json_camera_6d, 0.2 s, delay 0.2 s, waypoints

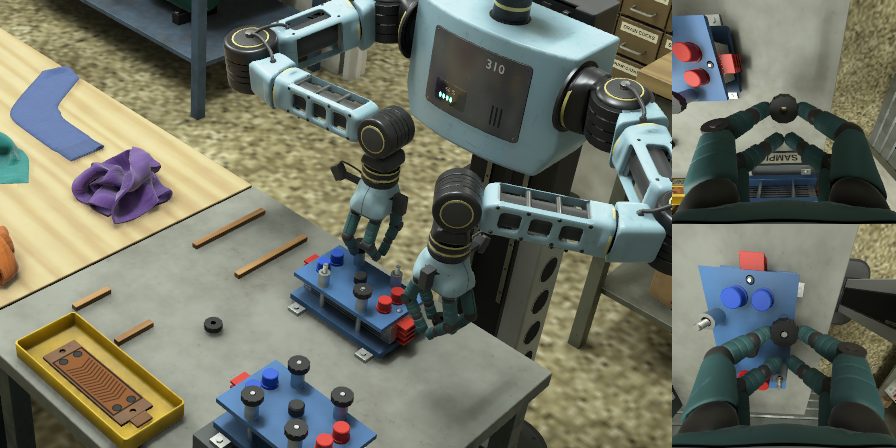R 57 38 1701, -9 81 58, 61 -42 68, 24, tips 18 -19 131, 19 20 131, -19 9 128, -19 -10 128. L 144 146 1509, -9 81 58, 70 46 -54, 23, tips 19 19 131, 19 -20 131, -19 -7 127, -19 8 127. Base. Camera 1125, 9 -81 -58
{"right": {"position": [0.057, 0.038, 1.701], "rotation": [-0.790, -0.412, 0.453, 0.606, -0.420, 0.675], "gripper": 0.024, "thumb": [0.018, -0.019, 0.131], "index": [0.019, 0.020, 0.131], "middle": [-0.019, 0.009, 0.128], "ring": [-0.019, -0.010, 0.128]}, "left": {"position": [0.144, 0.146, 1.509], "rotation": [0.705, -0.365, 0.607, 0.704, 0.464, -0.538], "gripper": 0.023, "thumb": [0.019, 0.019, 0.131], "index": [0.019, -0.020, 0.131], "middle": [-0.019, -0.007, 0.127], "ring": [-0.019, 0.008, 0.127]}, "base": [0.000, 0.000, 0.000]}

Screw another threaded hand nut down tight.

{"right": {"position": [0.048, 0.042, 1.696], "rotation": [-0.275, -0.581, 0.766, 0.958, -0.093, 0.272], "gripper": 0.008, "thumb": [0.019, -0.014, 0.130], "index": [0.018, 0.013, 0.129], "middle": [-0.019, 0.012, 0.129], "ring": [-0.019, -0.013, 0.129]}, "left": {"position": [0.143, 0.146, 1.510], "rotation": [0.705, -0.365, 0.607, 0.704, 0.464, -0.538], "gripper": 0.007, "thumb": [0.019, 0.011, 0.128], "index": [0.019, -0.005, 0.126], "middle": [-0.019, -0.006, 0.126], "ring": [-0.019, 0.008, 0.127]}, "base": [0.000, 0.001, 0.000]}
